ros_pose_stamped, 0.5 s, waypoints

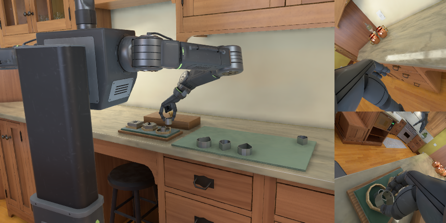R 458 -83 90, 0 0 -100, -22 97 0, 25, tips 12 21 104, 21 60 105, 5 58 105, -8 35 47, -18 35 43. L 269 541 200, 0 0 -100, -71 -70 0, 81, tips 13 10 103, 18 -89 104, 3 -90 105, -11 -90 102, -24 -88 86. Base. Camera -660 -617 403, 88 42 -22, 43 -90 -3
right_pose: {position: {x: 0.4576, y: -0.0832, z: 0.0895}, orientation: {x: -0.113, y: 0.994, z: -0.002, w: 0.002}}
right_gripper: {position: 0.0250}
right_thumb: {thumb_x: 0.0122, thumb_y: 0.0211, thumb_z: 0.1042}
right_index: {index_x: 0.0205, index_y: 0.0595, index_z: 0.1051}
right_middle: {middle_x: 0.0049, middle_y: 0.0578, middle_z: 0.1047}
right_ring: {ring_x: -0.0082, ring_y: 0.0355, ring_z: 0.0470}
right_little: {little_x: -0.0184, little_y: 0.0351, little_z: 0.0430}
left_pose: {position: {x: 0.2690, y: 0.5411, z: 0.2004}, orientation: {x: 0.923, y: -0.385, z: 0.002, w: 0.001}}
left_gripper: {position: 0.0806}
left_thumb: {thumb_x: 0.0127, thumb_y: 0.0104, thumb_z: 0.1033}
left_index: {index_x: 0.0177, index_y: -0.0890, index_z: 0.1043}
left_middle: {middle_x: 0.0033, middle_y: -0.0895, middle_z: 0.1053}
left_ring: {ring_x: -0.0105, ring_y: -0.0901, ring_z: 0.1021}
left_little: {little_x: -0.0236, little_y: -0.0879, little_z: 0.0857}
base: {forward: 0.0000, left: 0.0000, turn_left: 0.000}

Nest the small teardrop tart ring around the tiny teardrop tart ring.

right_pose: {position: {x: 0.4516, y: -0.0557, z: 0.0782}, orientation: {x: -0.198, y: 0.980, z: 0.000, w: 0.002}}
right_gripper: {position: 0.0105}
right_thumb: {thumb_x: 0.0151, thumb_y: 0.0429, thumb_z: 0.0971}
right_index: {index_x: 0.0184, index_y: 0.0454, index_z: 0.1012}
right_middle: {middle_x: 0.0049, middle_y: 0.0497, middle_z: 0.1021}
right_ring: {ring_x: -0.0082, ring_y: 0.0356, ring_z: 0.0467}
right_little: {little_x: -0.0180, little_y: 0.0344, little_z: 0.0437}
left_pose: {position: {x: 0.2687, y: 0.5410, z: 0.2005}, orientation: {x: 0.923, y: -0.385, z: 0.002, w: 0.000}}
base: {forward: -0.0001, left: 0.0000, turn_left: 0.000}
